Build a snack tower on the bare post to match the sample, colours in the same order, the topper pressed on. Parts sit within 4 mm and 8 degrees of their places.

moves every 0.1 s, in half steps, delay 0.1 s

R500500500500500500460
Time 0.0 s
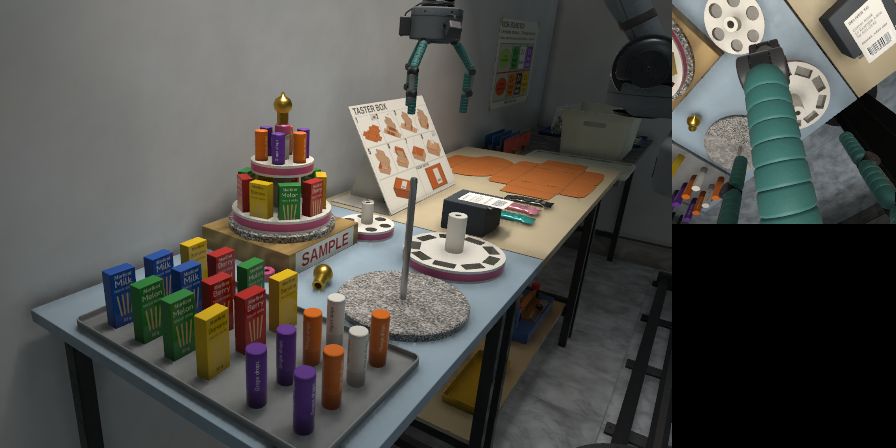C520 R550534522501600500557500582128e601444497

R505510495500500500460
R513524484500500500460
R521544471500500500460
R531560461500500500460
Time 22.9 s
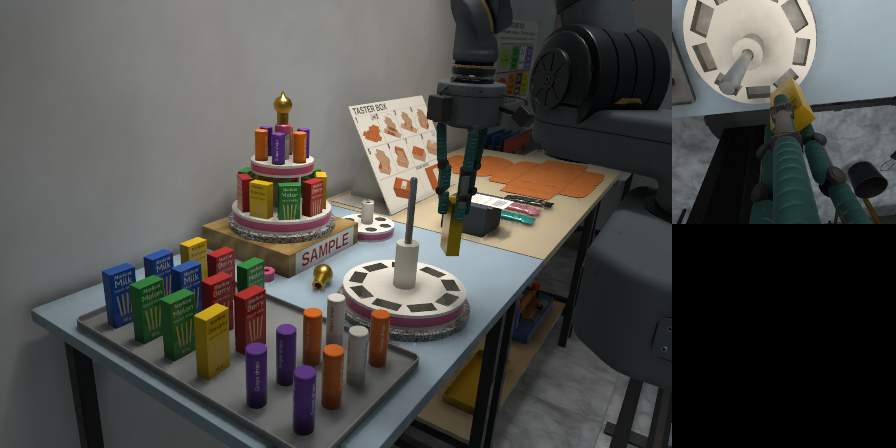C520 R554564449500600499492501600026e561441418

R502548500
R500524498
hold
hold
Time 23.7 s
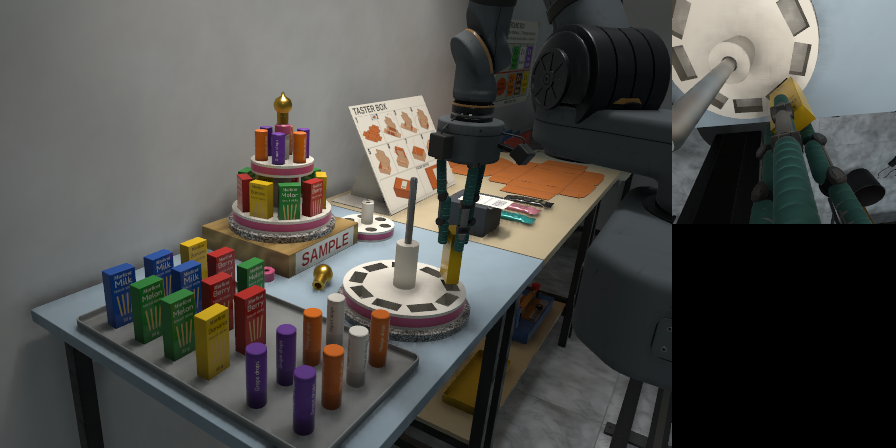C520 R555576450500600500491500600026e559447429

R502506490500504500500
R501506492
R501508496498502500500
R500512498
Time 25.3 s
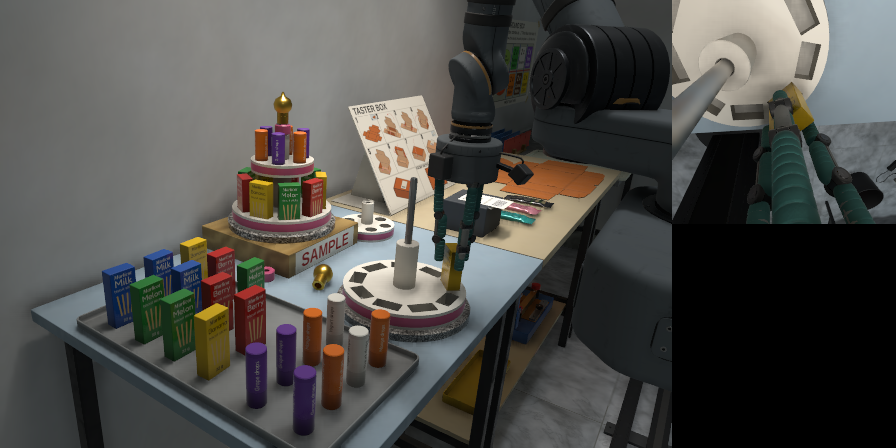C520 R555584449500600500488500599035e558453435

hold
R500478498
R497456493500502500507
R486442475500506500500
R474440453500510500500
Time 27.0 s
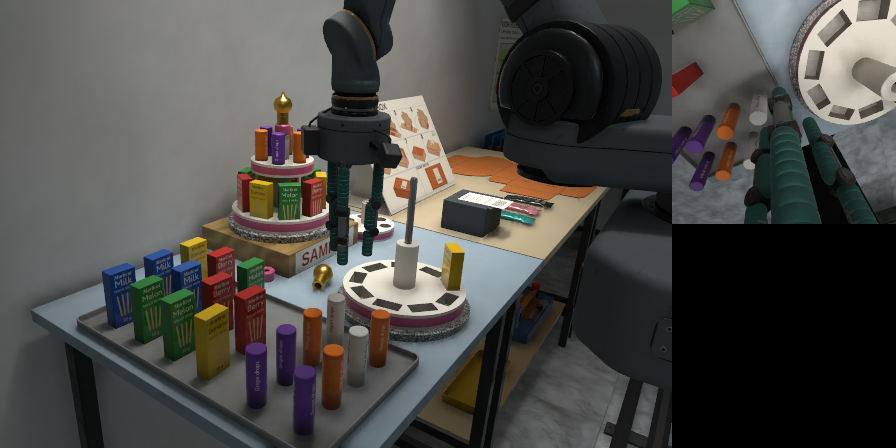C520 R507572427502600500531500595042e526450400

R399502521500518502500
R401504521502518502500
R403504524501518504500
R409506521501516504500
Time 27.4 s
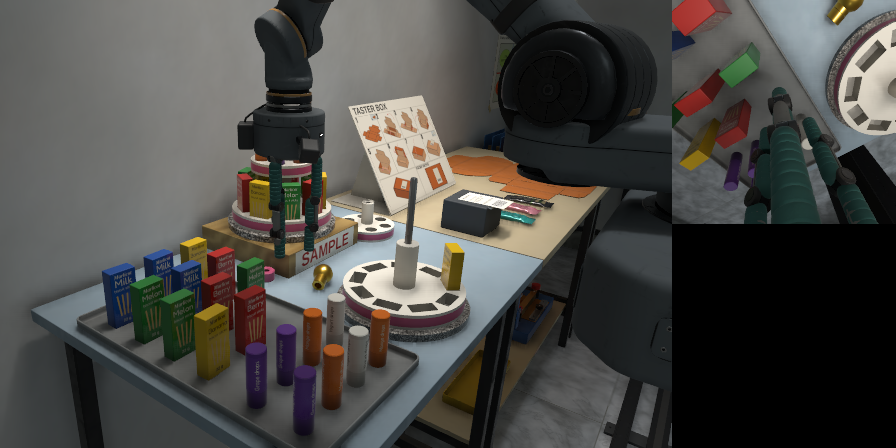C520 R485573432502600499545499590042e514459402

R438516516502512502500
R468526509
R489518506
hold
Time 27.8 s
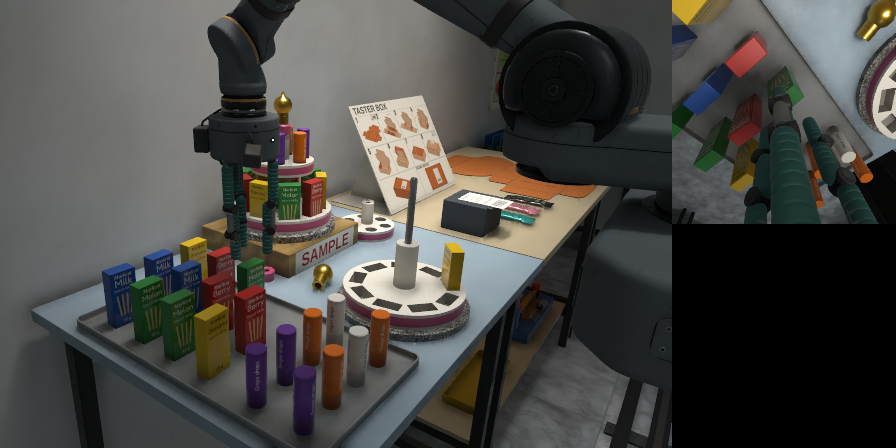C520 R471576435502600500552499585042e507468404

hold
R500500500500500502500
hold
hold
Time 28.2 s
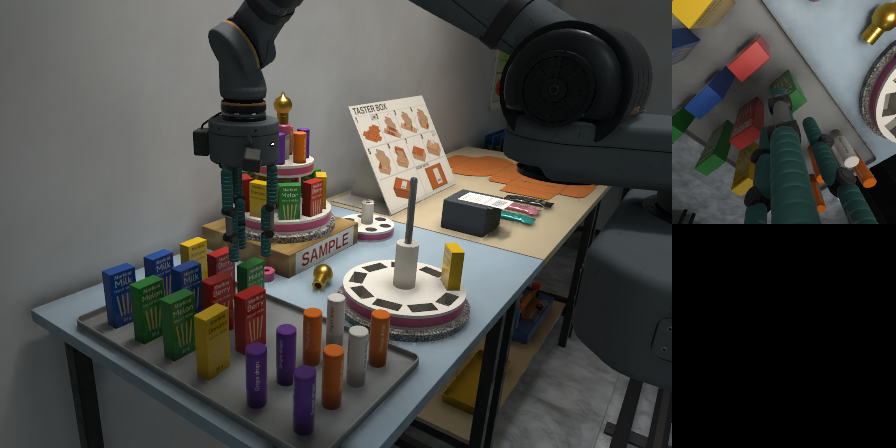C520 R471577435501600500552500585042e507469405

R502512500500502500500
R504526501500504500500
R502536500
R502538500
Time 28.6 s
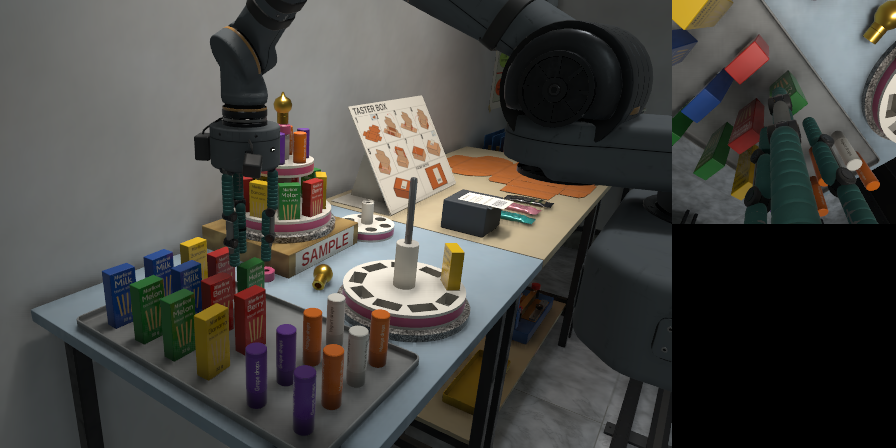C520 R471580435501600500554500584042e506470405

R500534500
R500526500
R500514500
hold
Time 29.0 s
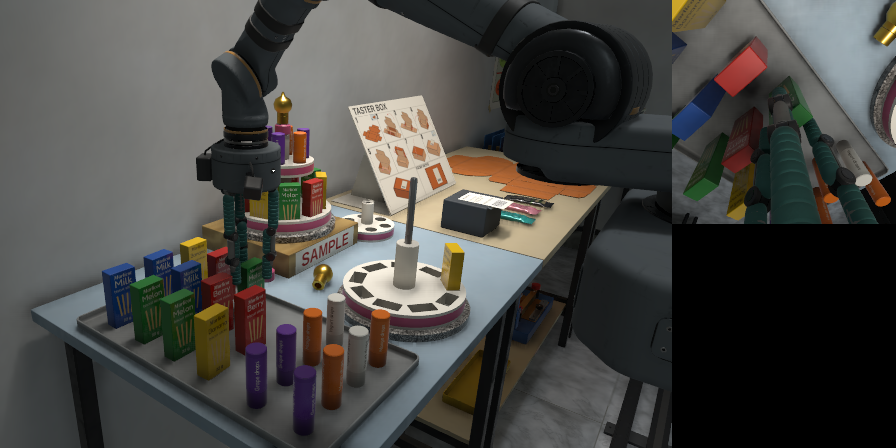C520 R471587436501600500554500584042e504475407

hold
R500498500500500500480
hold
hold
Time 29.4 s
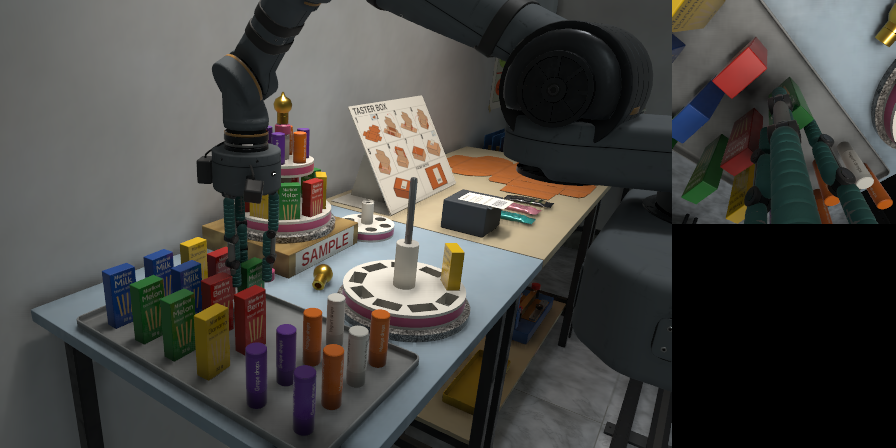C520 R471588436501600500554500584040e504475407

hold
hold
hold
hold
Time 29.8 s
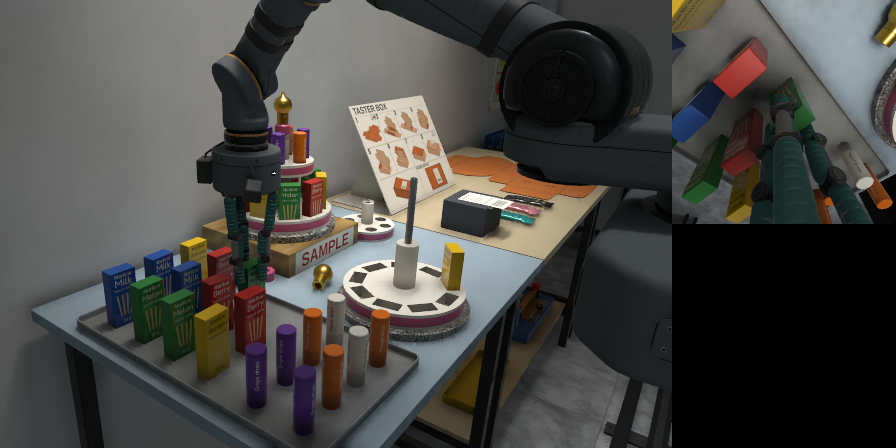C520 R471588436501600500554500584026e504475407

hold
R502476500500502500500
R507452505500504500500
R526442515500516500500
R545448524498530500500
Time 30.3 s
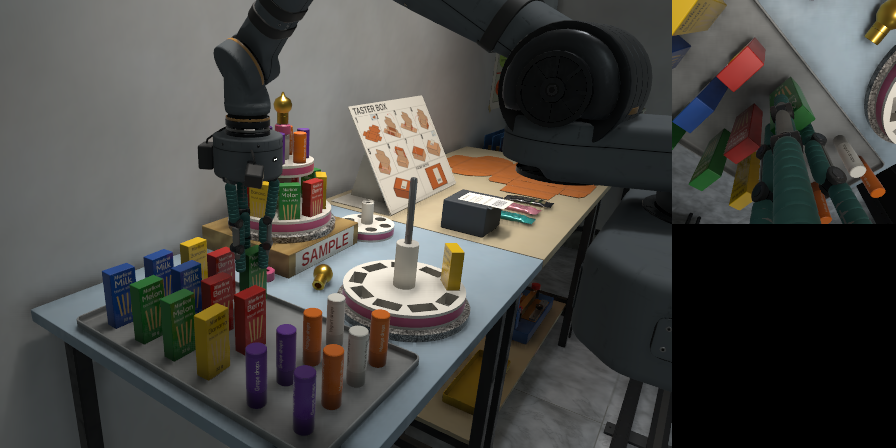C520 R472581436500600500556500583026e506471406

R552466529498536500500
R556486530498536498500
R555496532500538498500
R553498532500538498500
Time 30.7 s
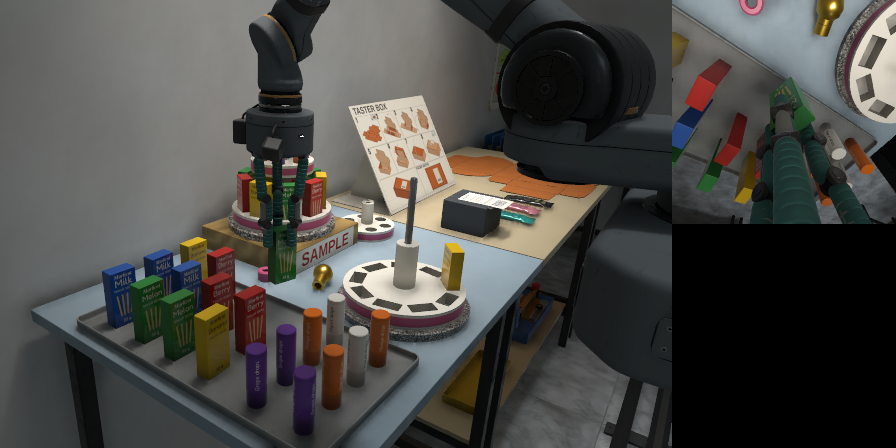C520 R484575443500600499576500565026e514464409

R555496532500538498500
R555496532500538500500
R556498530500536500500
R556498530500536498500
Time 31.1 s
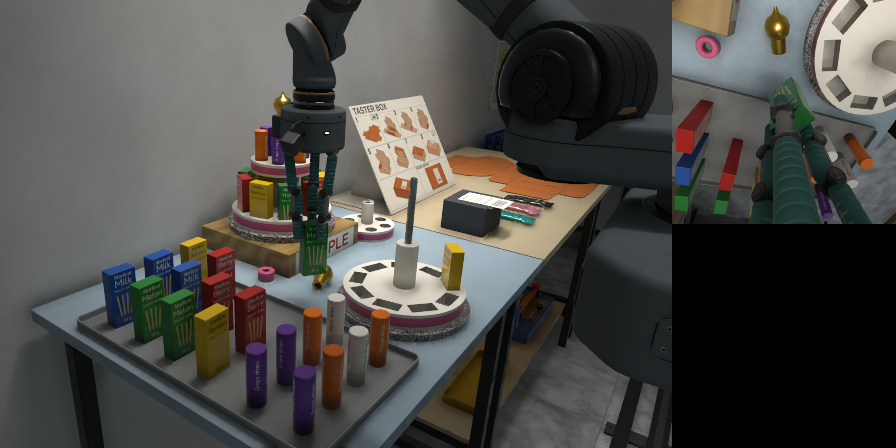C520 R496574449500600499592500540026e521462413

R555496532500538498500
R555498532500538500500
R556498530500536500500
R556496530500536498500
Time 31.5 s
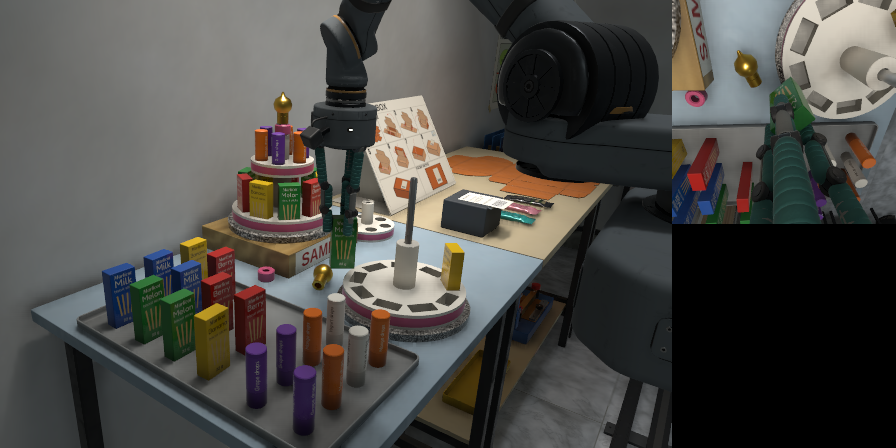C520 R508573456500600499599500512026e528460417

R556496530500538498500e528504513
R556496526500538500500
R557496524500536500500
R559496522500536498500
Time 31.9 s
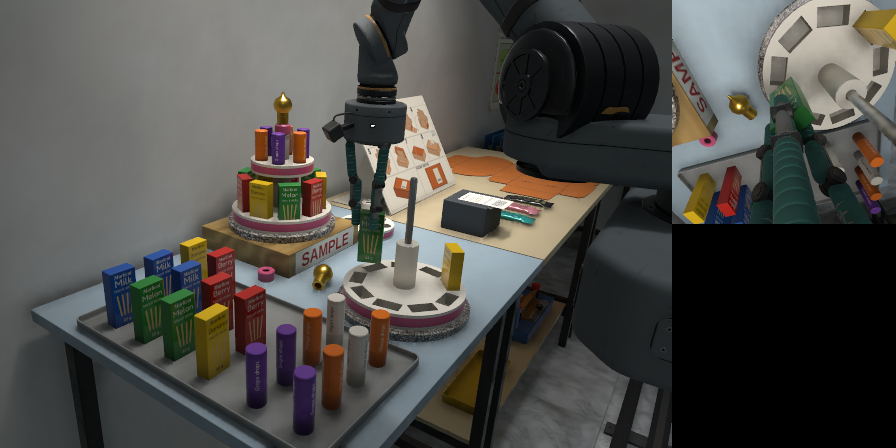C520 R521573462500600499599500483026e535460420

R559496520500538498500
R558494514500538500500
R559492508500538500500
R562494503500538498500
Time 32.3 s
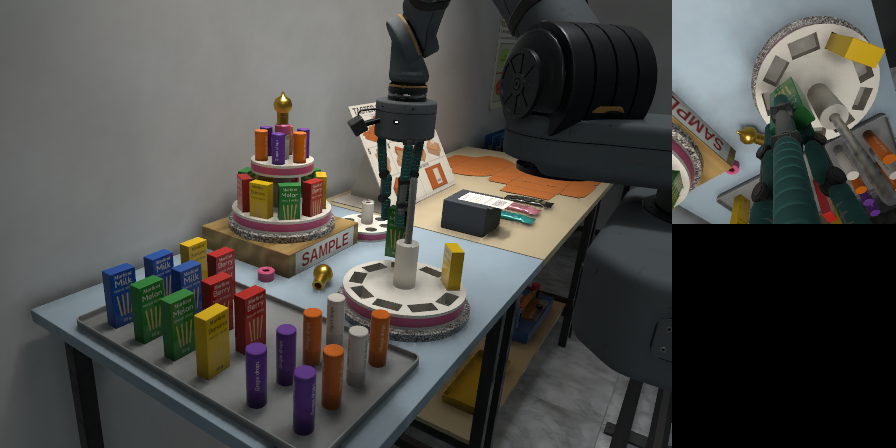C520 R534571466500600499590499456026e542459423

R561498498498536498500
R558504496498534500500
R541520495500524500500
R521532498500512498500
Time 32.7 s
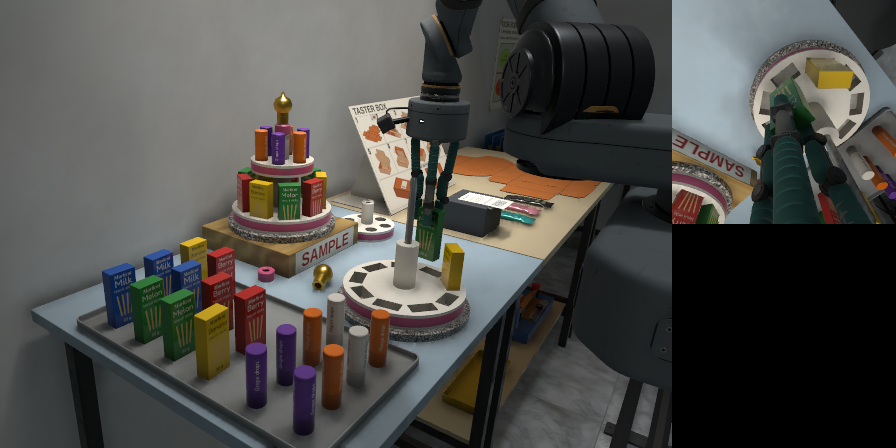C520 R546572465500600498575499434026e550457423

R506524499
R500508500
hold
hold
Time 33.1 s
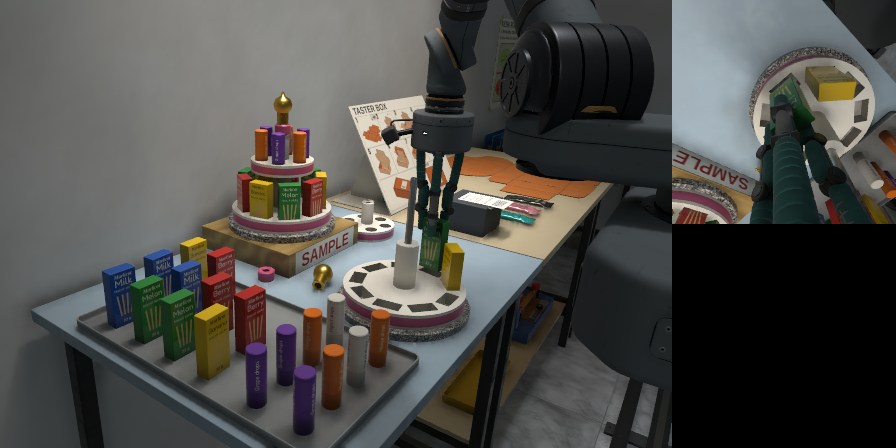C520 R548576465501600498573498431026e551460425

hold
R500506500500502502500
R500510500
R502510500500502500500
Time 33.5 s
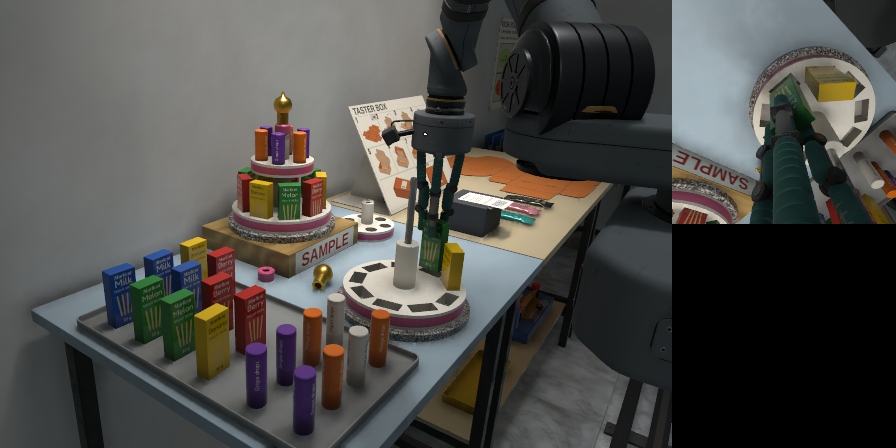C520 R548577465500600498572499431026e551460425

R502510498500502500500
R500512498
R500512500
R500510502
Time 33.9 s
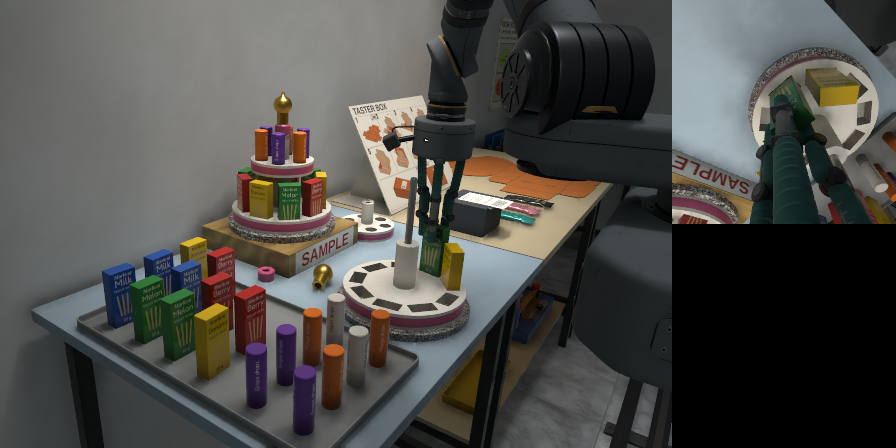C520 R548579465500600498572499430026e551461426

R500510500
R500512500
R498512500500498500500
R498510502502496500500
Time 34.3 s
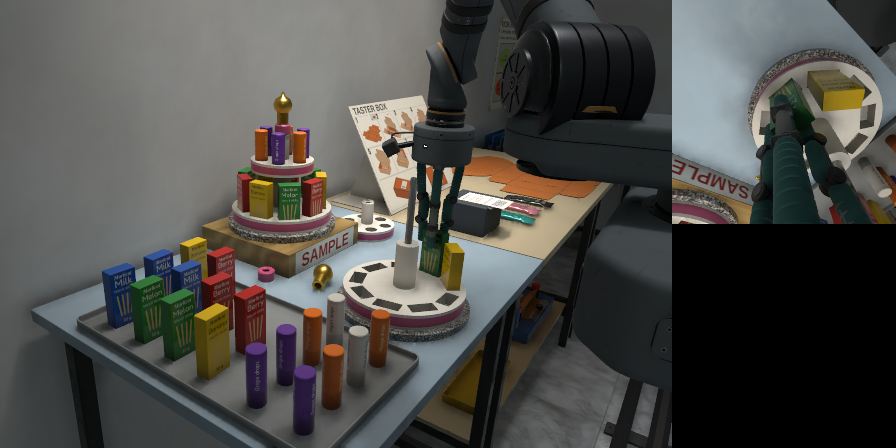C520 R548582465500600498572499430026e551463427

R497510504502494500510
R498508502500496500509
hold
hold
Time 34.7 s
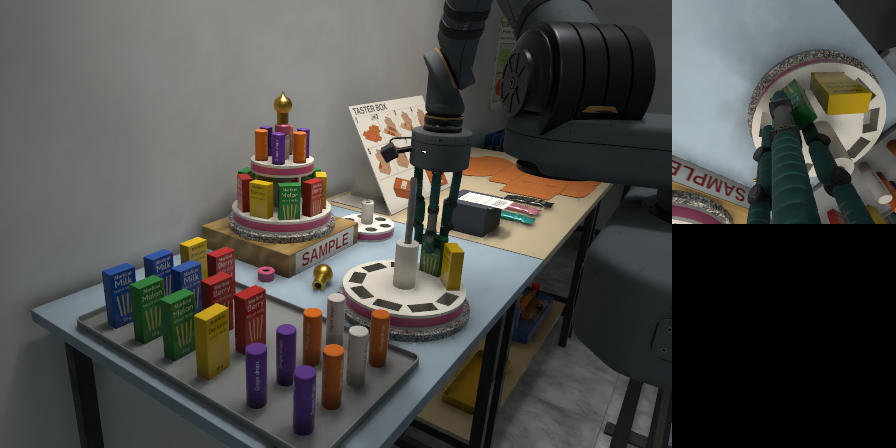C520 R548584465500600498574499433035e550464428

hold
hold
R500496500
R498476502
R493456503500500500507
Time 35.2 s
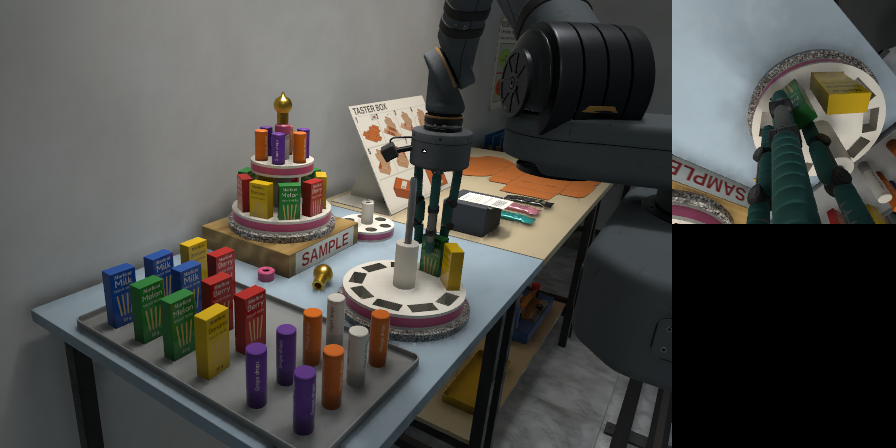C520 R548583465500600498574499433035e550464428

R470442507500504500500
R443440514500508500500
R416464518500510500500
R402492515500512500500
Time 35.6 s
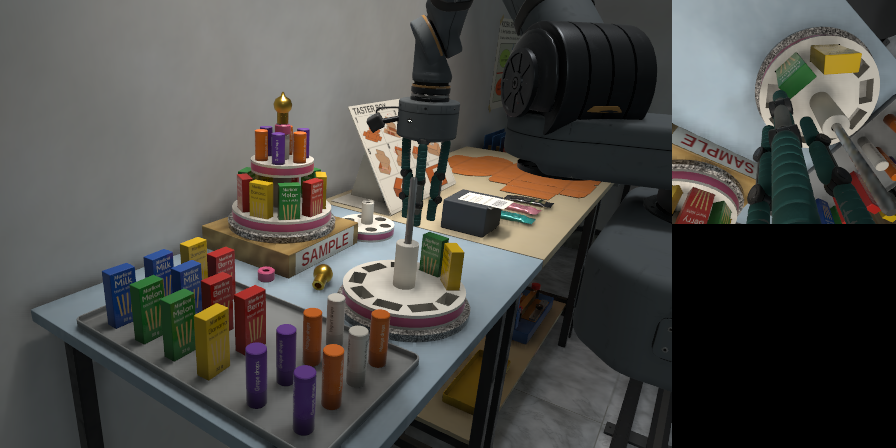C520 R539570468500600499571499430036e547459424

R394506500500512500500
R396506482500514500500
R404506459500514502500
R415506441502514502500
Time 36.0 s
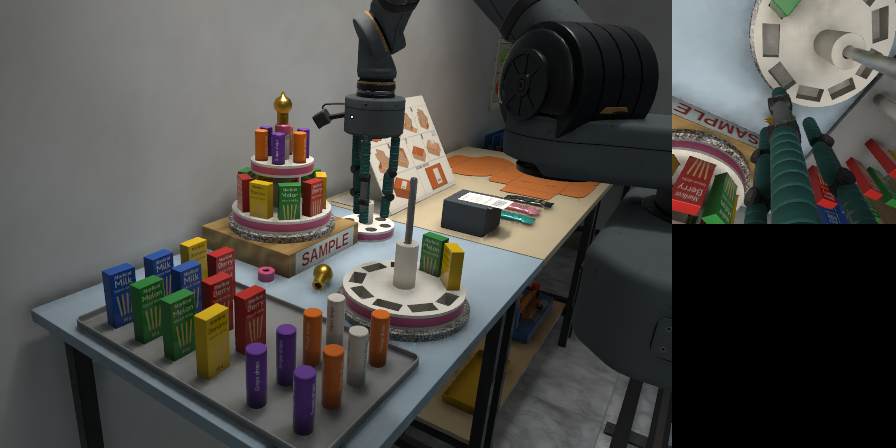C520 R517571466501600498563498423042e535463423

R427504428502514500500
R435502418500512500500
R440502414500512502500
R442502413500512502500
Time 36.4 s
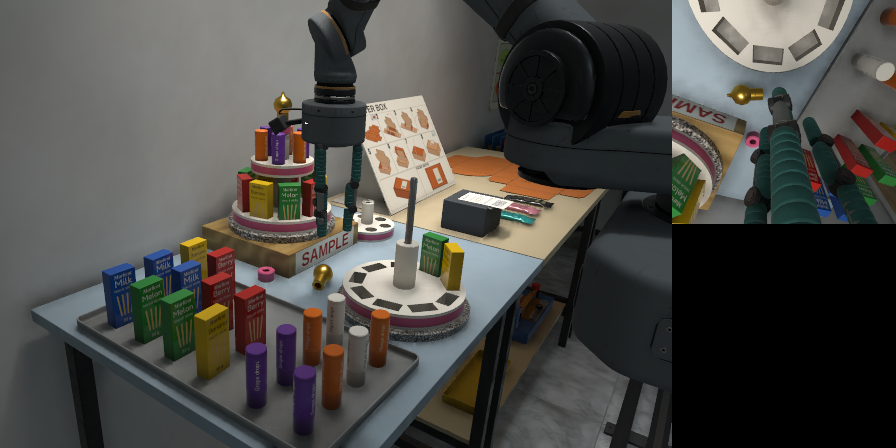C520 R501572450501600499555499417042e525462412

R442502413500512500500
R440502412500512500500
R440504412500512500500
R440504412500512500500
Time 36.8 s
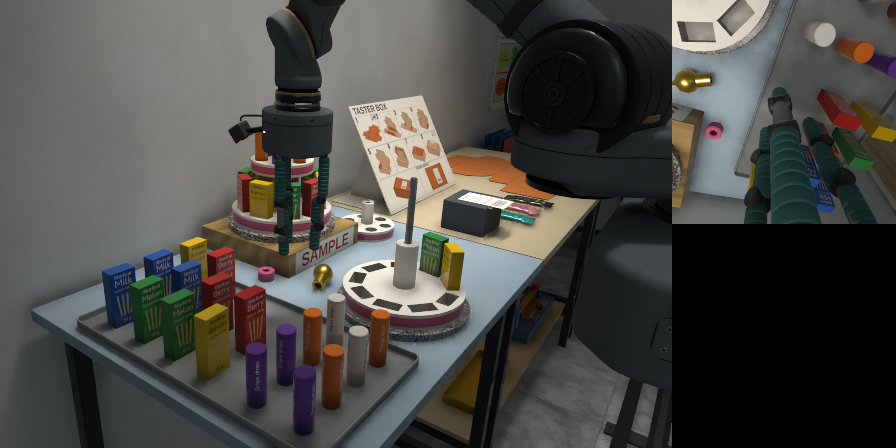C520 R488573431500600500547500412042e518460399

R444502413500512500500
R447504420500512500500
R463516445
R481526470498502500500
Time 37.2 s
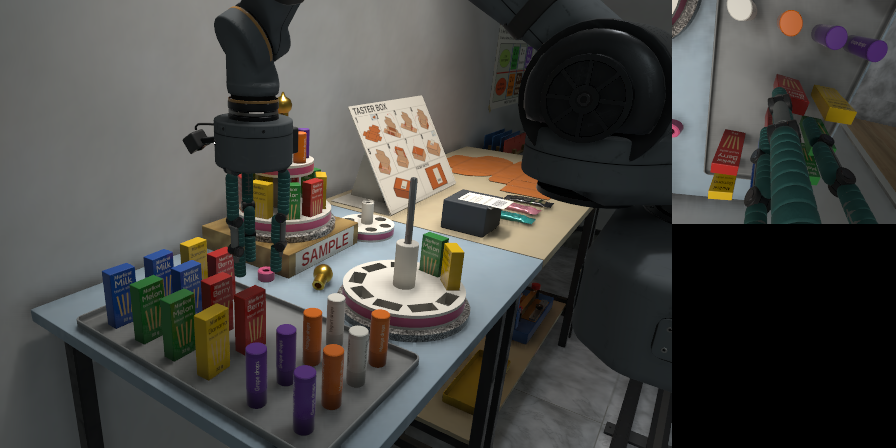C520 R476574413501600500539500408042e511461386

R492520490
hold
hold
hold
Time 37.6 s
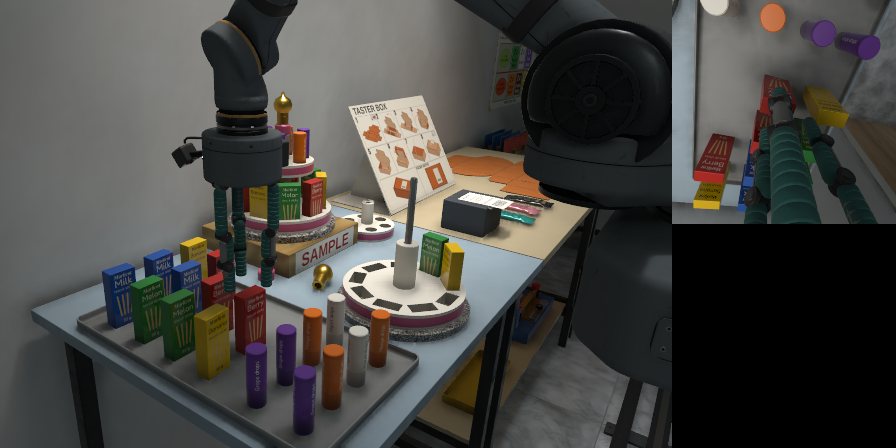C520 R474577411501600500539499408042e508463384

R502512502
R502526502
R500536502
R500536502
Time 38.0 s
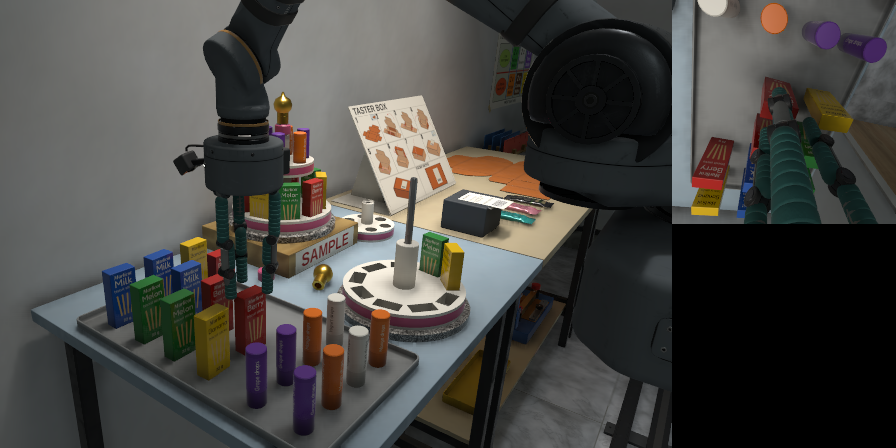C520 R474581411501600499539499408042e507465385

R502532500
R500526500e496520499
R500514500
hold
